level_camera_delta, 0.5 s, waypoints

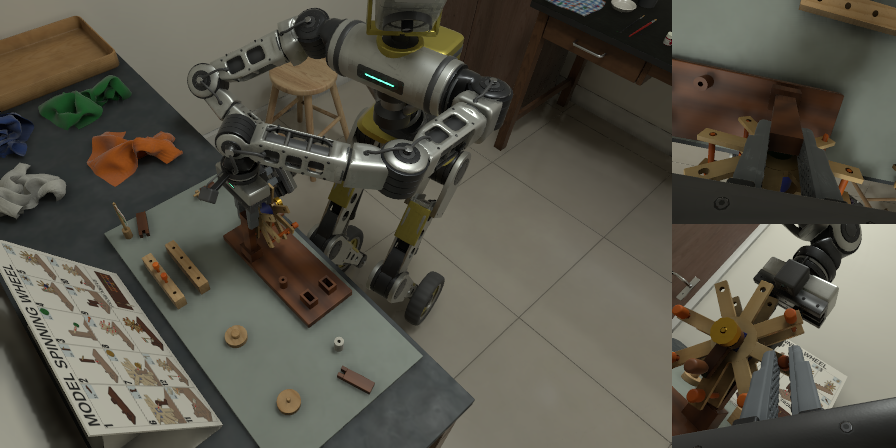R -148 799 770, -24 -49 -84, -45 -71 54, 11. L -163 793 668, -2 100 -2, -66 1 76, 25. Base. Camera 938, 1 77 64, 100 -2 0

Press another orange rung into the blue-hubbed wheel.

R498506498499500501489 L501502503501501499475 B500500500
